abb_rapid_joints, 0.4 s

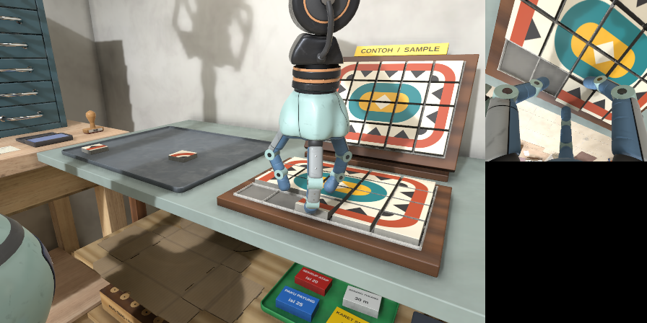R joints 46 28 111 18 36 31, 330 -324 45, 9 4 -100, -3 -100 -5, 62, tips 0 -38 146, 33 20 146, -34 19 146. Torso joints 288. Base. Camera -68 -480 229, 78 54 -31, 56 -83 -1
MoveAbsJ [46.2,27.6,110.9,18.0,36.3,31.2], vmax, fine, tool0;
g_MoveTo 61.5;
Set_thumb [0.0,-38.3,145.9];
Set_index [33.5,19.8,146.3];
Set_middle [-33.9,19.4,146.3];
Set_torso [288.0];
Set_base [0.0,0.0,0.0];

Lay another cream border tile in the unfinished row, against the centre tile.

MoveAbsJ [45.8,27.4,109.9,17.6,37.3,32.2], vmax, fine, tool0;
g_MoveTo 61.3;
Set_thumb [0.0,-37.7,145.8];
Set_index [32.9,19.7,146.3];
Set_middle [-33.9,19.3,146.2];
Set_base [-0.1,0.0,0.0];
